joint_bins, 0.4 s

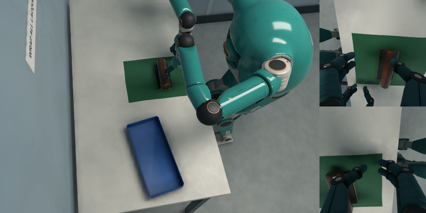R joints 101 56 -68 132 88 -92 -81, 359 -97 46, 0 -1 -100, -100 2 -1, 24, tips 0 -22 146, 12 20 147, -12 20 147. L joints 109 52 -67 119 -85 94 90, 407 63 94, 0 0 -100, 100 -1 0, 81, tips 0 50 146, 12 -49 147, -12 -48 147. Torso joints 389. Base. Camera 677 755 1197, -12 -44 -89, -98 17 5

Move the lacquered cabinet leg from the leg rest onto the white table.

128 128 128 128 128 128 128 50 128 128 128 128 128 128 128 128 128 135 101 124 83 122 130 110 166 128 128 128 128 128 128 128 128 128 128 128 128 128
